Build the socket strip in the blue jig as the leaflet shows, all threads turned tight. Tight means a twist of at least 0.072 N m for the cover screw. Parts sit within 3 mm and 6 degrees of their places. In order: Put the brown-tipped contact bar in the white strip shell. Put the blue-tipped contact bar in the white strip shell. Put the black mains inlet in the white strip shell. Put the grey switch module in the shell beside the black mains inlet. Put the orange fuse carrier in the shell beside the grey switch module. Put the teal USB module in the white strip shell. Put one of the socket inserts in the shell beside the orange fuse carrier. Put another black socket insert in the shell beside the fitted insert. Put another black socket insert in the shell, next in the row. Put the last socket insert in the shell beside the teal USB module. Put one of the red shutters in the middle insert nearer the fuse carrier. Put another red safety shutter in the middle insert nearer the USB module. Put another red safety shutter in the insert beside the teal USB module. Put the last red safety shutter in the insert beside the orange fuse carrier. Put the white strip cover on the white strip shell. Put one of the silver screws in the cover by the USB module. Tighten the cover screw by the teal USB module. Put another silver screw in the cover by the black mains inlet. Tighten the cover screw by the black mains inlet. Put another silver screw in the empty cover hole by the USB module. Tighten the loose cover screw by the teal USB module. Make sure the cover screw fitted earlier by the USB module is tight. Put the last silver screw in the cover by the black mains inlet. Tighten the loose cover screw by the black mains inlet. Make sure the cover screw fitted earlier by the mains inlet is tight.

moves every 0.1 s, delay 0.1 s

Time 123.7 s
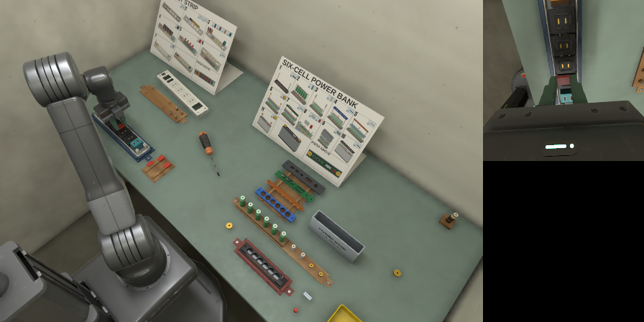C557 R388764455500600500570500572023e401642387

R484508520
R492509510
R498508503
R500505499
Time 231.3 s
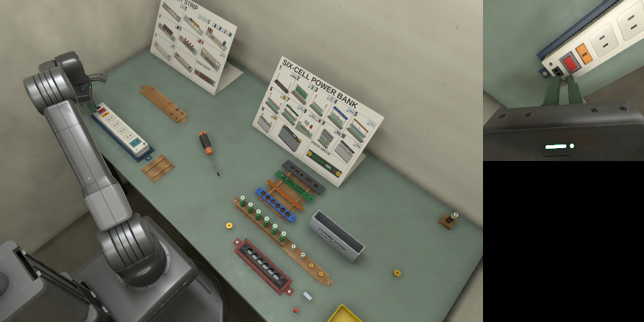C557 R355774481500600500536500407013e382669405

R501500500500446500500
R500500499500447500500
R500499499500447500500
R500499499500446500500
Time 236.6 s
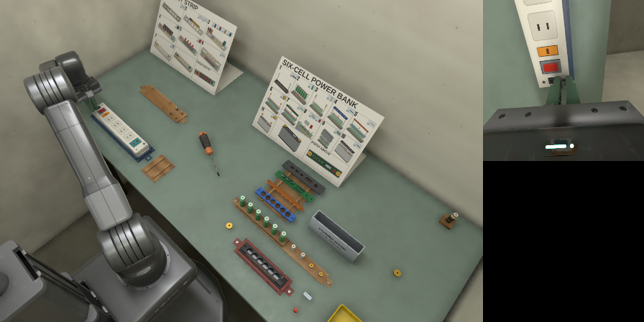C557 R356774482500600500427500432007e382669405

hold
R500499499500499500510
R500499499500499500506
hold
hold
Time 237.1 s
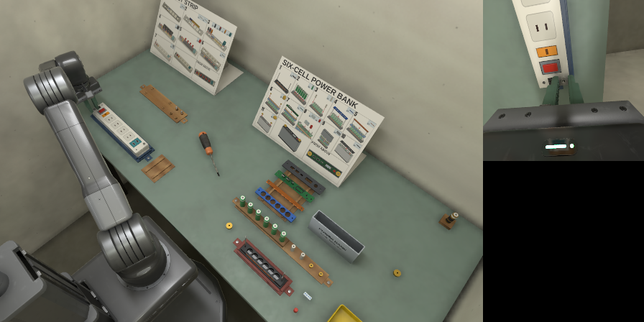C557 R356774481500600500426500432017e382669405

hold
hold
hold
R501497499
R501494499500496500494
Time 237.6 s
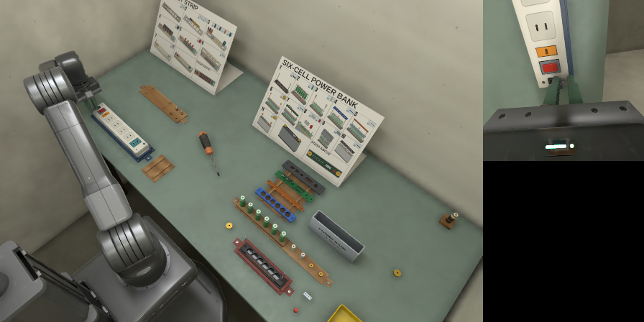C557 R355774481500600500426500432013e382669405

R501495499500477500500
R500497499500456500500
R500499499500445500500
R500499499500443501500
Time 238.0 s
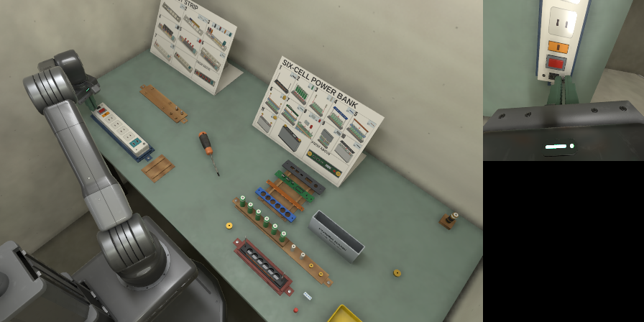C557 R356772481500600500462500408005e382668405

R501500499500443501500
R501499499500444500500
R501499499500443500500
R500500499500447500500
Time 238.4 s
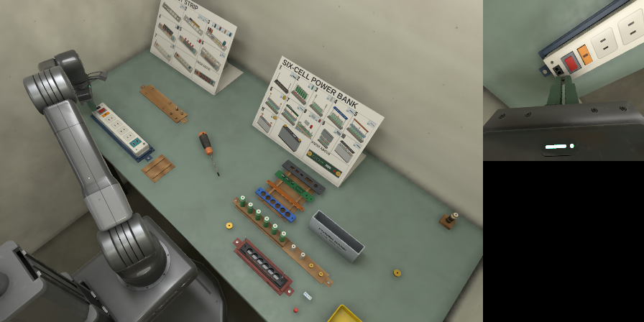C557 R356772481500600500543500410005e382668404

R501504500500467500500
R501508499500487500500
R501509499
R501513499500504500500
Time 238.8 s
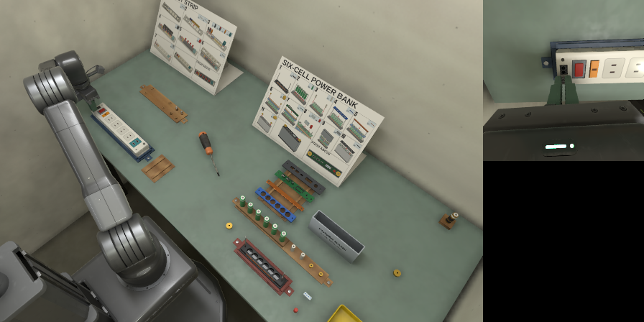C557 R356773481500600500575500434005e382669405

R501514499499524500500
R501514499499545500500
R501514499499556500500
R501514499499558500500
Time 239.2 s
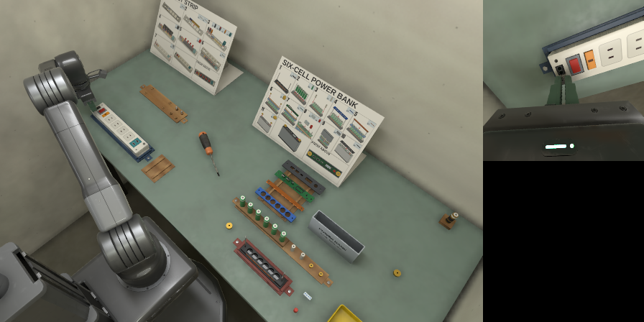C557 R355773482500600501542501409006e382669405

R501514498499558500500
R501514498499559500500
R500514498499559500500
R500514498500555500500
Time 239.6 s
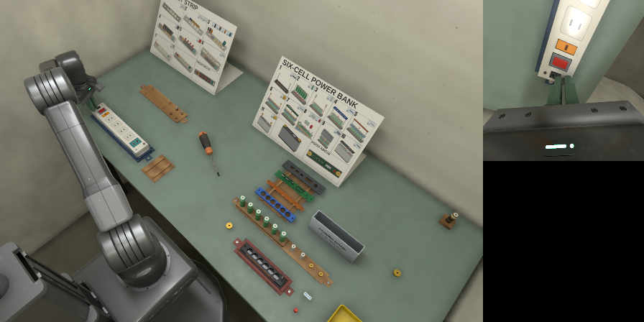C557 R356773482500600500460500408005e382669405

R500514498500535500500
hold
R500514498499503500500
hold
